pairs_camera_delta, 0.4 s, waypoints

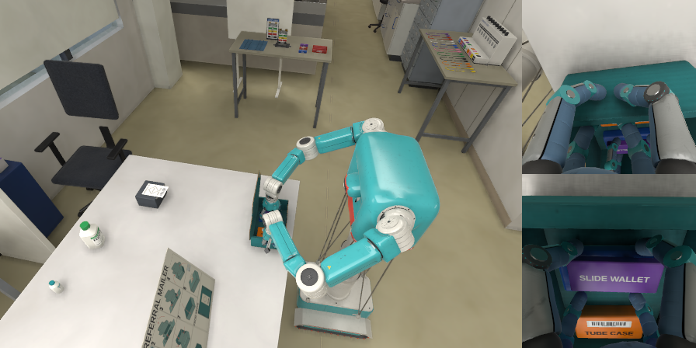R 47 205 1464, -3 70 71, 62 58 -54, 70, tips 0 -42 123, 43 0 123, 0 42 122, -45 0 123. L 52 309 1326, 2 59 81, -87 41 -27, 15, tips 0 16 122, 13 0 122, 0 -12 122, -9 0 122. Base. Camera 2097, 2 -70 -71

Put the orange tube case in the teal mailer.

R: position x=+1 y=-4 z=-5 rotation rx=+0.3 ry=+0.1 rz=+0.0 grip=+8 thumb thumb_x=+0 thumb_y=+0 thumb_z=+0 index index_x=-1 index_y=+0 index_z=+0 middle middle_x=+0 middle_y=+7 middle_z=+2 ring ring_x=-1 ring_y=+0 ring_z=+1 | L: position x=+0 y=+0 z=+2 rotation rx=+0.3 ry=+0.4 rz=+0.2 grip=-15 thumb thumb_x=+1 thumb_y=-12 thumb_z=-6 index index_x=-21 index_y=+3 index_z=-13 middle middle_x=+4 middle_y=+20 middle_z=-13 ring ring_x=+19 ring_y=+3 ring_z=-12
